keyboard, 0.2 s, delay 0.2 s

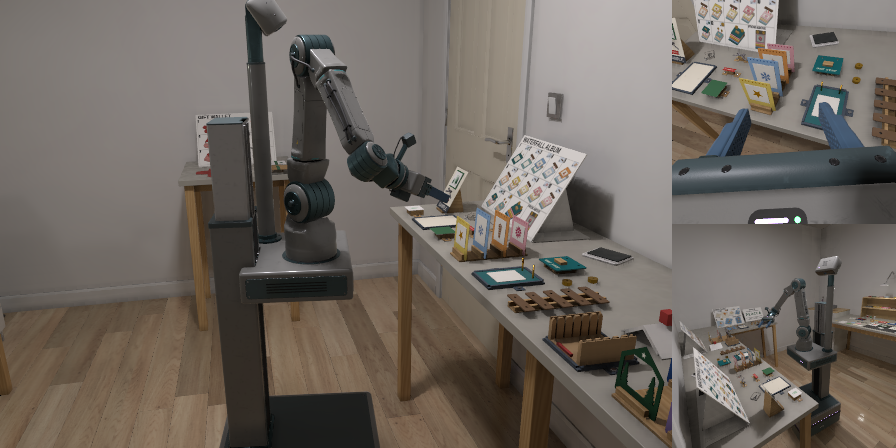R 225 331 1327, 73 47 50, 55 4 -84, 74. Base. Camera 564, -1 29 96, 100 3 0

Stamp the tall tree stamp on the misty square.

> d31 w37 k2 q2 j2
